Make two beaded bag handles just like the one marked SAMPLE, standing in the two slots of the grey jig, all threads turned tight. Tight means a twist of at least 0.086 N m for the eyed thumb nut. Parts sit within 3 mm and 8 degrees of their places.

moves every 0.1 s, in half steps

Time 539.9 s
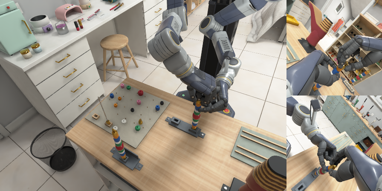C545 R533616353500600500597500477010t515533624i524557625m506559626r490541565l479539559e521579428 L534625353407518468468500595005t516467624i515437625m507455563r490457556l478459551e573612472

R499498503500534500500r500500497l501500497 Li502513496
R502498504500556500500t501508498r500500497
R503500503500576500500i499496499r500500497l501500497e541582533
R501498502500588500500m499494497r500500497
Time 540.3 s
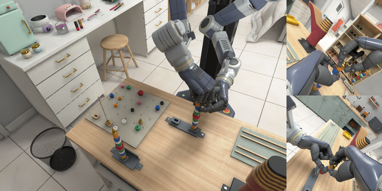C545 R533616353500600500575500434009t514534624i524557625m506560626r490540561l479539555e527595433 L534625353407518468468500595005t516467624i515437625m507455563r490457556l478459551e573612472

R501498502501594502500t502510497i499495498m499493497r500500497l500500498
R501500502501596502500t503511497r500501497l500500498
R503498501500596500500m500493497l500501498
R503498501500594500500i498494498r500501498l500501498e545522521
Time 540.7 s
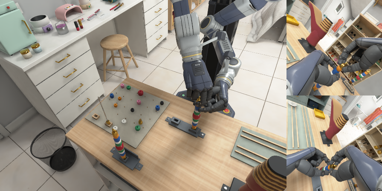C545 R533616353500600500512500401008t515535624i524558625m506559625r490541558l479540553e536606441 L534625353407518468468500595005t516467624i515437625m507455563r490457556l478459551e573612472

R503498501500594500500
R501498502500596500500
R501498502501596502500r499501499l500501499
R501498502501596502500t502509497i499495498m500494497
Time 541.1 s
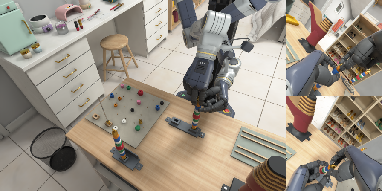C545 R533616353500600500443500418008t515535624i524558625m506559625r490542557l478541551e545606442 L534625353407518468468500595005t516467624i515438625m507455563r490457556l478459551e573612472

R501498502501596502500t502507498m500495498r499501499
R502498504501586502500i499496499r500502499l500501500
R502498504498566501500
R502498504498542501500t501504499i499498499m500497499r500501500
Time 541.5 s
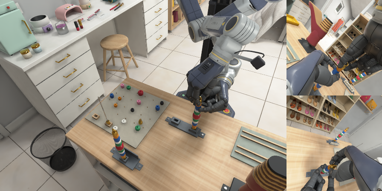C545 R534616353500600499407500463009t515535624i524558626m506559625r490543556l478542551e550595436 L534625353407518468468500595006t516467624i515438625m507455563r490457556l478459551e573612472

Rt499500500i500500499m500499500r500499500l500499500
R499498503t500498500i500501500m500501500
Rt500497500i500502500m500503500r500499500
Rt500497500i500503500m500504499
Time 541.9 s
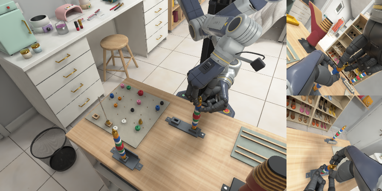C545 R533616353500600500406499466014t515532624i524560625m506561626r490542556l478541551e550593435 L535625353407518468468500595006t516467624i515438625m507455563r490457556l478459551e573612472

Rt500496500i500506500m500505500r500499502l501500501
Ri499506500r500499504l501498503
Ri499503500m500502500l501499505
Rr500499506l500499503
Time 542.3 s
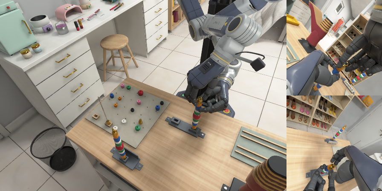C545 R533616353500600500406500466022t514528624i523566625m506565625r490541560l478540555e550593435 L535625353407518468468500595005t516467624i515438625m507455563r490457556l478459551e573612472

hold
Rr500500504l500500502
Rr500500502
Rr500500502 Lt500486495
Rl501500502
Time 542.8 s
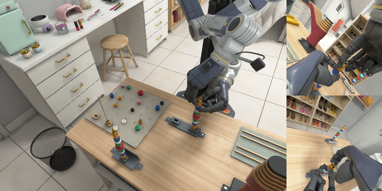C545 R533616353500600500406500466022t514528624i523566625m506566625r490540565l478540557e550593435 L535625353407518468468500595005t516467624i515438625m507455563r490457556l478459551e573612472

hold
R501498502500490500500
R501498502500470500500l500500501
R499500503500446500500
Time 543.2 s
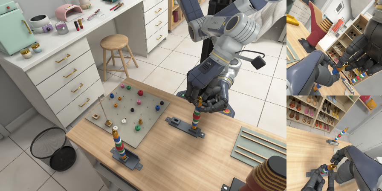C545 R534615353500600500410500456022t514528624i523566625m506566625r490540566l479539559e550596437 L535625353407518468468500595005t516467624i515438625m507455563r490457556l478459551e573612472

R499500503500422500500
R499500503500408500500
R497500503500406500500
R499498503500406500500
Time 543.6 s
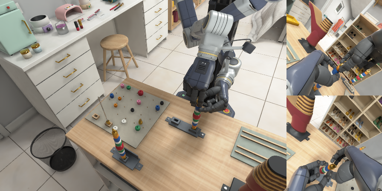C545 R533616353500600500455500410022t514528624i523566625m506566625r490540566l479539559e544607442 L534625353407518468468500595005t515467624i515438625m507455563r490457556l478459551e573612472

R498498501500404500500
R498500501499404498500
R499500503499404498500e464480480
R501498502500404500500
